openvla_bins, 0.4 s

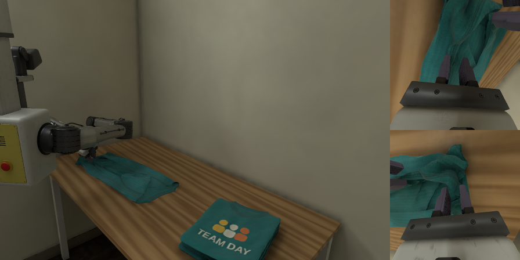R -653 124 1641, -15 99 -2, -77 -10 63, 22. L -602 161 1531, 0 72 69, 49 -60 63, 22. Base. Camera 690, 3 -96 -29

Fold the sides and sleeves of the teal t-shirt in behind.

160 110 122 137 155 131 108 121 109 124 117 142 138 108 128 128 128
